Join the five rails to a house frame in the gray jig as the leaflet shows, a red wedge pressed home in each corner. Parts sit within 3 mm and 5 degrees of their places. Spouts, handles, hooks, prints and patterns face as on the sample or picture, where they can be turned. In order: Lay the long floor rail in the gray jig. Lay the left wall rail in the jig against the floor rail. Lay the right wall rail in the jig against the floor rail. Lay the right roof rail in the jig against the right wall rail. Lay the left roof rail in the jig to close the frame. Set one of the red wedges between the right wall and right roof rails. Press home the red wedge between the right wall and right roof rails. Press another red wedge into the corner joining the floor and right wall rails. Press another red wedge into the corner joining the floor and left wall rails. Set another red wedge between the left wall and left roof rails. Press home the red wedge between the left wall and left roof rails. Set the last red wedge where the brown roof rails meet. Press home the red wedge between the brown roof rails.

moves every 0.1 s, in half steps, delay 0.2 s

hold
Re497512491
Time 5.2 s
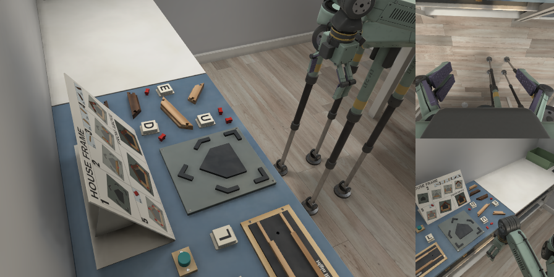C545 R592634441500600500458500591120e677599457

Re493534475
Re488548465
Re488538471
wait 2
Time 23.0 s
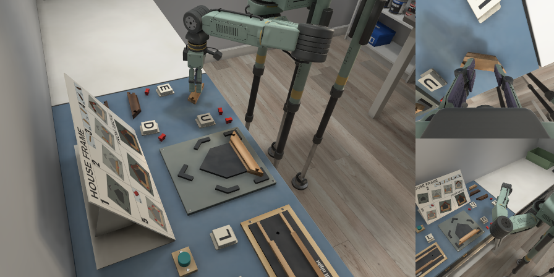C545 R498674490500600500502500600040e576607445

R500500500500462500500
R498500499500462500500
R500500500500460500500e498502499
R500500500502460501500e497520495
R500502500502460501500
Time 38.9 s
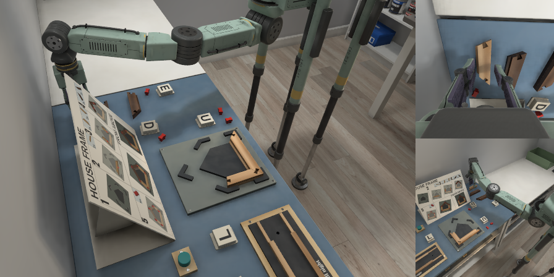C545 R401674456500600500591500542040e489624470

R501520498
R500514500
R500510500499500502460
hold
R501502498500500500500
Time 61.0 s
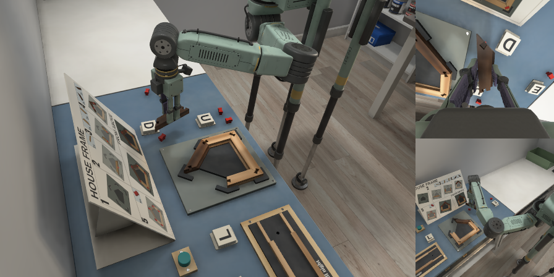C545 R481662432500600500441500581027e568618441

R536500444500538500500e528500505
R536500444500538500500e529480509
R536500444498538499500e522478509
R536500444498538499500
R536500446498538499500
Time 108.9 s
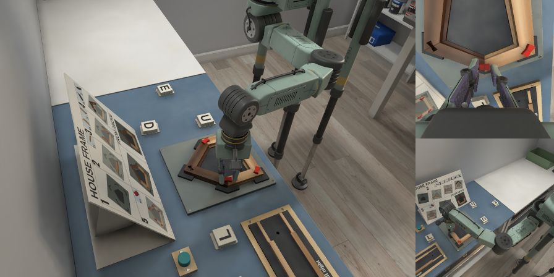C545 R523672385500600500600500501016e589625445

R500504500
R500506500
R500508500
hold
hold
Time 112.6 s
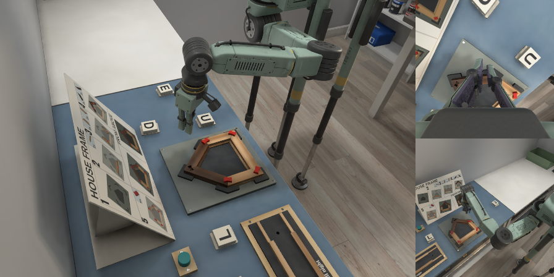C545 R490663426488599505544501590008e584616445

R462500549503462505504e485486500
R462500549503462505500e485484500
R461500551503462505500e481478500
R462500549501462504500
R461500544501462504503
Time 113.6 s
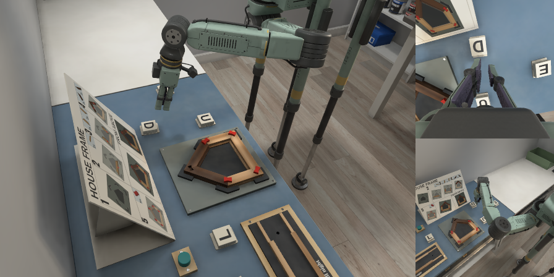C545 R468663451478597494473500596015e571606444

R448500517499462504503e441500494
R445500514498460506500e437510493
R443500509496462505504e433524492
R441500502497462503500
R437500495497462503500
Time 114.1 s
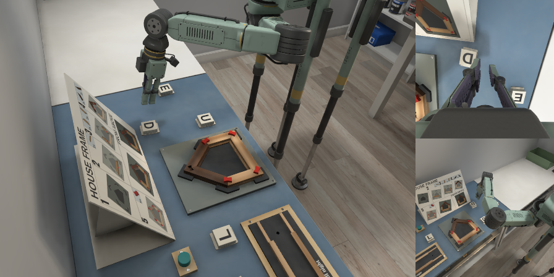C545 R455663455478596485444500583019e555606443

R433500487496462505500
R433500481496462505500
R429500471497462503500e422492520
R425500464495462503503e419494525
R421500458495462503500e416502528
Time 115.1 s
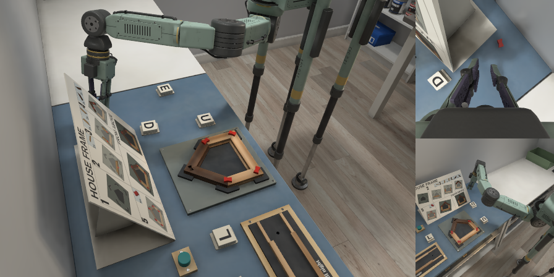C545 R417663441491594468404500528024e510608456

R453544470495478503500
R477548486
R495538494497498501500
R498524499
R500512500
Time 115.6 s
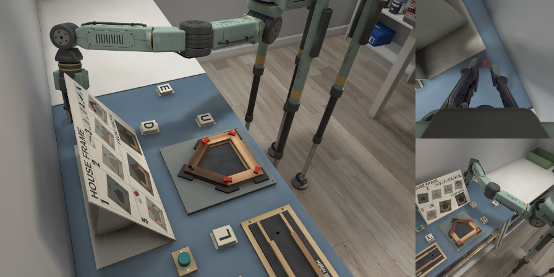C545 R405672434497593463400500507024e497616464

hold
R501502498
hold
hold
hold
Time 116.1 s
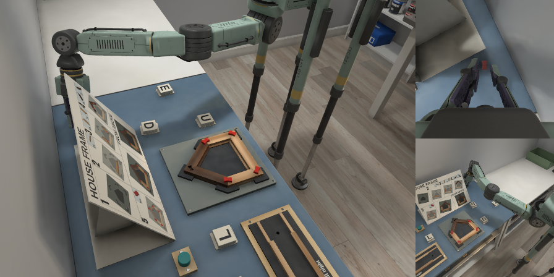C545 R405674434497593463400500507024e497617464

R501508496
R500516494
R501522492
R499520496
R501516498
R500510500500500500476
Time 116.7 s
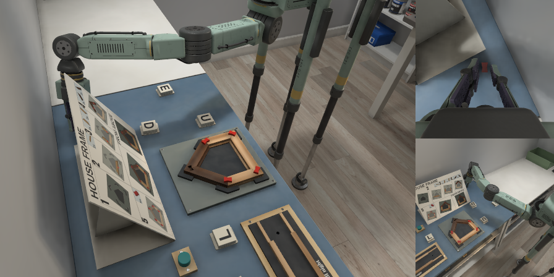C545 R405678432497593463400500507024e497619463

hold
R501502498
hold
R500502500
hold
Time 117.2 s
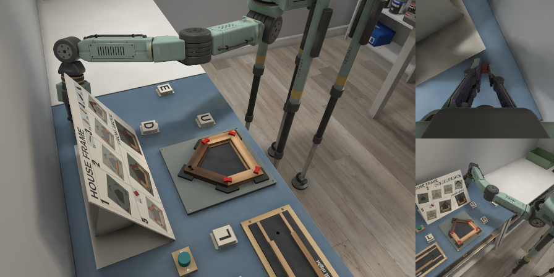C545 R405679432497593463400500507014e497620463

hold
R500482500
R502460501
R511432506500498500500e512460502
R527420515500496500500e523448495
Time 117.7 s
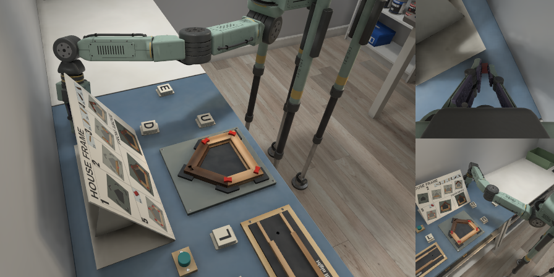C545 R405676432497593463400500507013e497618463

R553436531500494500500e550448476
R575464547501492498500e568458463
R591488552501490498500e576466459
R594496553503490499500e577470463
R598502548503490499500e575476467
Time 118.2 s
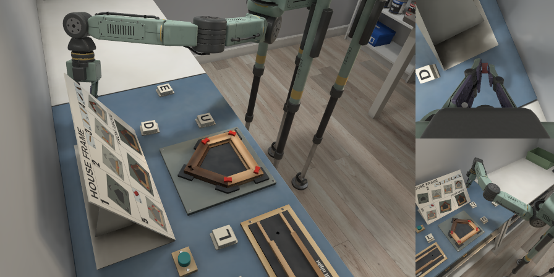C545 R420662441499592462400499502013e510606457

R599502538503488499500e574476473
R601502517503486499500e578486472
R602502495503486499500e582510467
R600502469503484499500e586520466
R592502449501484498500e583512476
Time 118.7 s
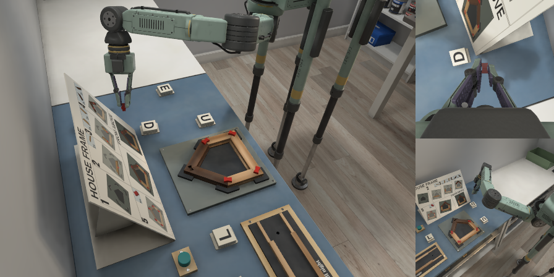C545 R446663448502593462400499491013e532602448

R582500434501486498500e578502485
R574500425501486498500e573502489
R570500417501486498500e568504492
R568502417500486500500e564504495
R568500417500486500500e561504498
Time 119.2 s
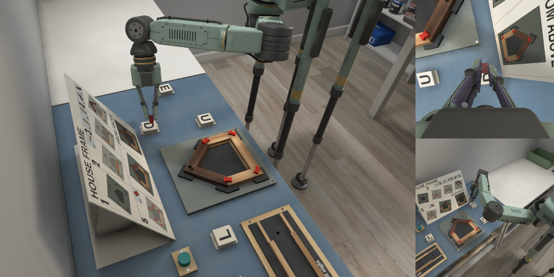C545 R467663431508593464402500479013e552604444

R568500417500486500500e559506500
R571500415500486500500e552504502
R568500417498488499500e547504502
R568500417498488499500e543506503
R562502425498488499500e535508503
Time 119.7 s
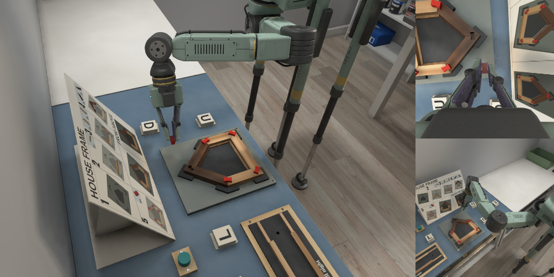C545 R487663407512593465406500466013e567606444

R547516444500490500500e525510502
R527528467500494500500e513514498
R511526487
R503516497
R499508502
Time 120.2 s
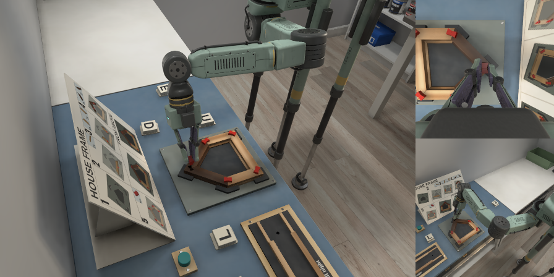C545 R496667396515593466408500460013e573609444

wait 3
R500500500
hold
hold
R500504500
R498506499
R497510501
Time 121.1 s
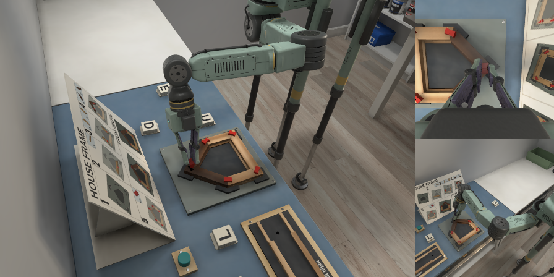C545 R496668397515593466408500460013e573609444

R500512500
R500512500
R500512500
R500510500
R500510500
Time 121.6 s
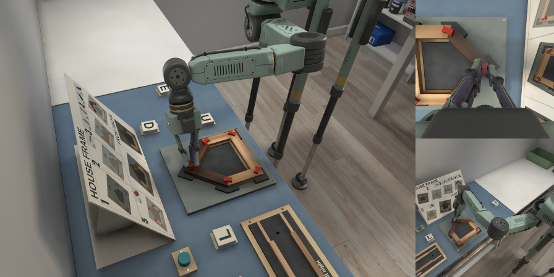C545 R495671397515593466408500460013e573611443

hold
hold
hold
R500500500500500500512
hold
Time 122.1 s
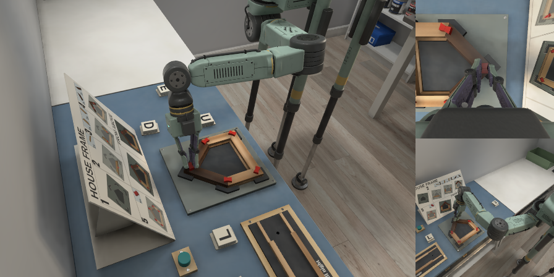C545 R495673397515593466408500460013e573612443

hold
hold
hold
hold
R502496501
R502490501502500501500
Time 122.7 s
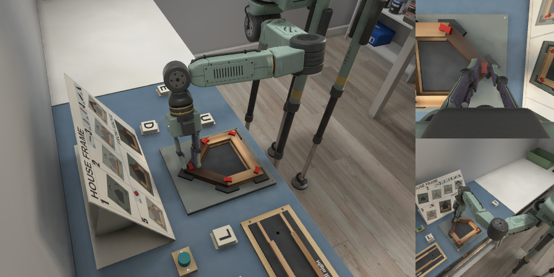C545 R495673397515593466408500460025e573612443

R501490498513500506500
R501492496524500510475
R502496494531500514500
R502500494531500514500e503518497
R504502495531500514500
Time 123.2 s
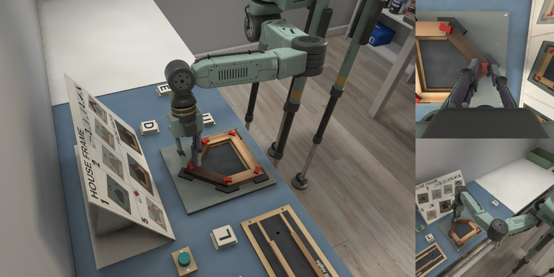C545 R496671396507598483408500460014e574615443

R502504494529502513500
R501506496518500508500
R500510500508500502500
R499508502
R500506500
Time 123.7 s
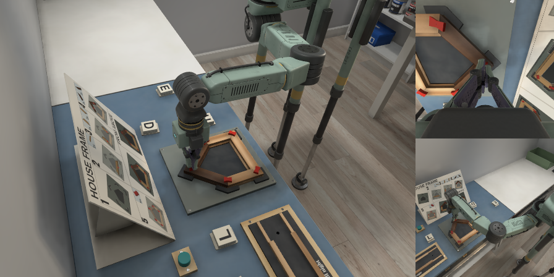C545 R496672395500600500408500461000e573619441

R501506498
R501506498
hold
R500506500
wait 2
R500512500
R500518500
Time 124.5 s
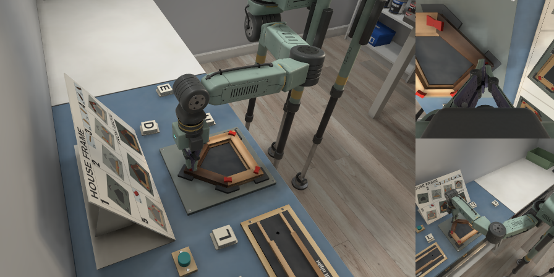C545 R496673395500600500408500461000e573620441

R500526500
R500532500
R500534500
R501530498
R501518498
R500506500
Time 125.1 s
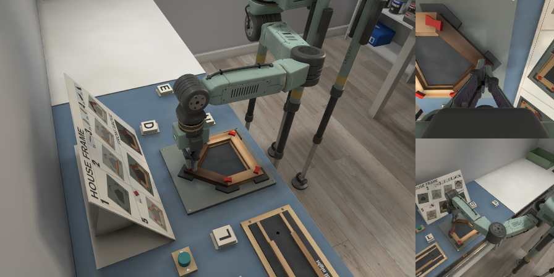C545 R496673395499600499408499461000e573621441

R500504500
hold
hold
R500488500500500500510
R502470501500500500517e501476504
R503442505
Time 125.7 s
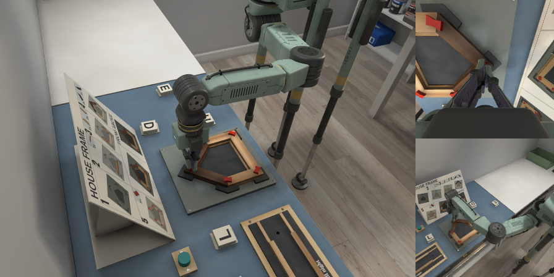C545 R496673395500600500408500461000e573620441

R505426510500500500533
R512422527
R520430542500500500531
R526442557e540464519
R527458559501500498519
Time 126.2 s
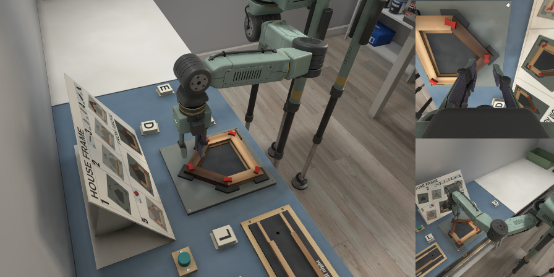C545 R498657399500600500408500461043e576611444

R524474550
R515486532
R507494517
hold
hold
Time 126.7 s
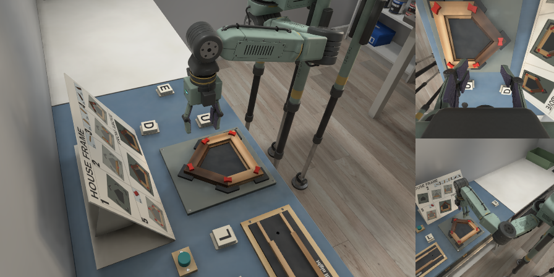C545 R503648411500600499408500461067e584607447

hold
hold
hold
hold
hold
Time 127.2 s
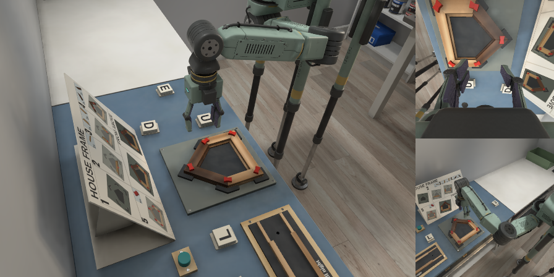C545 R503648411500600500408500461067e584607447

hold
hold
hold
hold
hold
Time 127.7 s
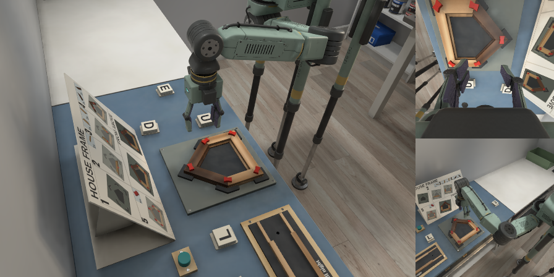C545 R503648411500600500408500461067e584607447

done
